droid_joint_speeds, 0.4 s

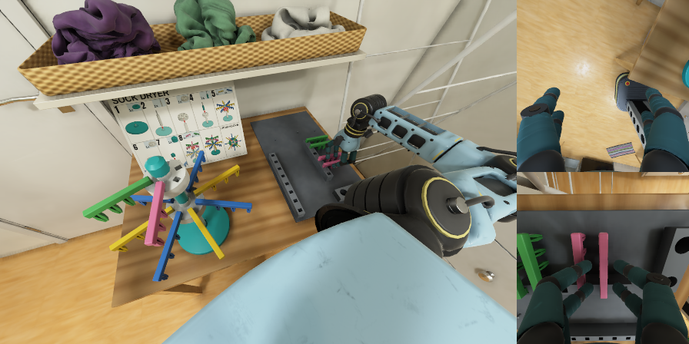R joints 114 122 -119 109 -100 86 11, 263 -543 63, 2 6 -100, -94 34 0, 28, tips 18 -22 131, 19 22 131, -19 22 131, -19 -22 130. L joints 23 102 -11 123 -74 94 -60, 353 378 237, 0 0 -100, 0 -100 0, 112, tips 19 66 131, 19 -66 131, -19 -66 131, -19 66 131. Torso joints 632. Base. Head -38 54. Camera 109 -45 573, 46 -36 -81, -62 -79 0

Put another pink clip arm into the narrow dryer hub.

[-0.02, -0.01, -0.10, -0.03, -0.02, -0.11, 0.00, 0.86, 0.000, 0.014, 0.001, 0.000, -0.013, 0.001, 0.000, -0.013, 0.001, 0.000, 0.010, 0.001, 0.00, 0.00, 0.01, 0.00, 0.00, 0.00, 0.00, 0.00, 0.000, 0.000, 0.000, 0.000, 0.000, 0.000, 0.000, 0.000, 0.000, 0.000, 0.000, 0.000, -0.001, 0.000, 0.000, 0.000, 0.00, 0.00]
